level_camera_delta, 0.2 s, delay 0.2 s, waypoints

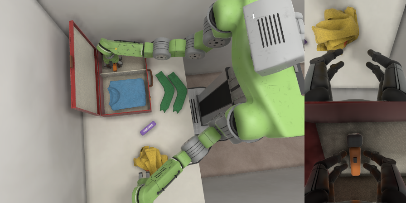R -260 1231 494, 0 100 0, 99 0 11, 41, tips 18 -29 147, 18 28 147, -18 29 147, -18 -28 146. L -42 1098 -225, 0 100 0, 11 0 -99, 59, tips 18 37 146, 18 -38 146, -18 -38 146, -18 38 146. Base. Camera 1257, -1 98 19, 100 1 0

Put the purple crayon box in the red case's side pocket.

R500470500500500499502t500500500i500500500m500500500r500499500 L500500499500501500499t500500500i500500501m500500501r500500501 B501500500
